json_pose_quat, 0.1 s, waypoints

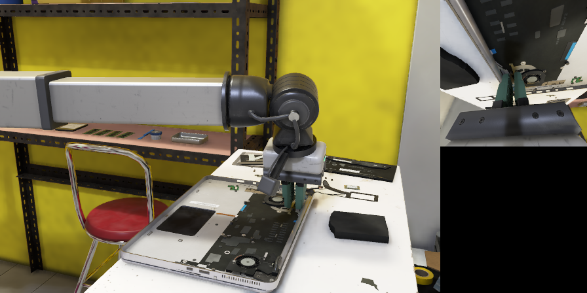R 419 956 27, -21 19 -96, -65 -76 -1, 8. Camera 1028 590 324, -90 33 -28, 35 94 1
{"arm": {"position": [0.419, 0.956, 0.027], "rotation": [0.052, -0.929, 0.343, 0.132], "gripper": 0.008}}

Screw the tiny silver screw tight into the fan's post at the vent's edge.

{"arm": {"position": [0.415, 0.950, 0.029], "rotation": [0.015, -0.986, 0.086, 0.140], "gripper": 0.009}}
